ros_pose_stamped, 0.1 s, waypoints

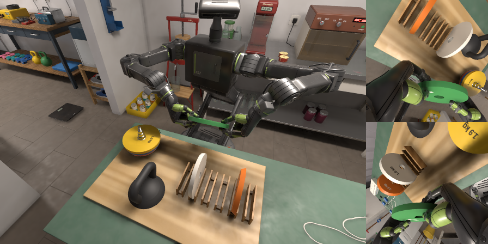R 479 149 178, -18 98 -6, 34 0 -94, 6, tips 9 36 123, 26 54 125, 7 61 126, -10 43 56, -22 41 51. L 461 257 187, 5 -92 -38, -29 -38 88, 5, tips 4 -39 122, 23 -55 125, 8 -61 126, -10 -43 56, -22 -42 51. Base. Camera 941 396 637, -62 -41 -67, -54 84 -1
right_pose: {position: {x: 0.4787, y: 0.1491, z: 0.1778}, orientation: {x: -0.703, y: -0.189, z: -0.055, w: 0.683}}
right_gripper: {position: 0.0063}
right_thumb: {thumb_x: 0.0091, thumb_y: 0.0358, thumb_z: 0.1226}
right_index: {index_x: 0.0261, index_y: 0.0536, index_z: 0.1253}
right_middle: {middle_x: 0.0066, middle_y: 0.0606, middle_z: 0.1259}
right_ring: {ring_x: -0.0101, ring_y: 0.0429, ring_z: 0.0560}
right_little: {little_x: -0.0219, little_y: 0.0413, little_z: 0.0509}
left_pose: {position: {x: 0.4615, y: 0.2575, z: 0.1866}, orientation: {x: 0.823, y: -0.106, z: 0.102, w: 0.548}}
left_gripper: {position: 0.0046}
left_thumb: {thumb_x: 0.0040, thumb_y: -0.0388, thumb_z: 0.1219}
left_index: {index_x: 0.0227, index_y: -0.0555, index_z: 0.1249}
left_middle: {middle_x: 0.0078, middle_y: -0.0613, middle_z: 0.1259}
left_ring: {ring_x: -0.0104, ring_y: -0.0427, ring_z: 0.0559}
left_little: {little_x: -0.0219, little_y: -0.0417, little_z: 0.0508}
base: {forward: 0.0000, left: 0.0000, turn_left: 0.000}

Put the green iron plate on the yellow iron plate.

right_pose: {position: {x: 0.4846, y: 0.1310, z: 0.1822}, orientation: {x: -0.738, y: -0.096, z: -0.035, w: 0.667}}
right_gripper: {position: 0.0000}
right_thumb: {thumb_x: 0.0258, thumb_y: 0.0693, thumb_z: 0.1057}
right_index: {index_x: 0.0197, index_y: 0.0370, index_z: 0.1166}
right_middle: {middle_x: 0.0048, middle_y: 0.0352, middle_z: 0.1128}
right_ring: {ring_x: -0.0104, ring_y: 0.0423, ring_z: 0.0562}
right_little: {little_x: -0.0209, little_y: 0.0400, little_z: 0.0520}
left_pose: {position: {x: 0.4625, y: 0.2409, z: 0.1835}, orientation: {x: 0.808, y: 0.011, z: 0.118, w: 0.577}}
left_gripper: {position: 0.0000}
left_thumb: {thumb_x: 0.0214, thumb_y: -0.0692, thumb_z: 0.1069}
left_index: {index_x: 0.0200, index_y: -0.0397, index_z: 0.1179}
left_middle: {middle_x: 0.0048, middle_y: -0.0375, middle_z: 0.1127}
left_ring: {ring_x: -0.0106, ring_y: -0.0430, ring_z: 0.0557}
left_little: {little_x: -0.0213, little_y: -0.0410, little_z: 0.0509}
base: {forward: 0.0002, left: 0.0000, turn_left: -0.001}
